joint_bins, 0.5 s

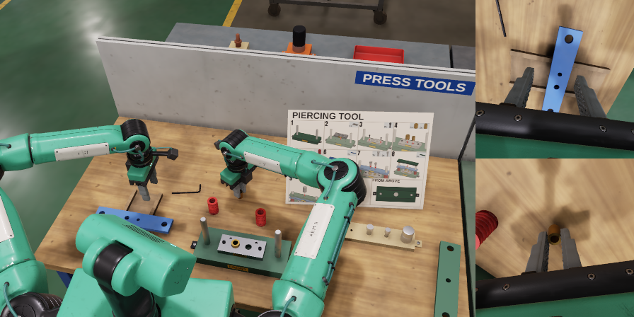R joints 99 21 -111 81 -79 74 1, 665 -89 34, 0 0 -100, 83 -56 1, 17. L joints 115 37 -110 107 -72 80 -30, 551 154 160, 0 0 -100, -100 9 0, 55. Torso joints 591. Base. Camera -319 -281 1231, 68 13 -72, 13 -99 -6

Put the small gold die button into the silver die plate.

151 158 128 196 127 131 163 0 128 128 128 128 128 128 128 128 129 128 128 128
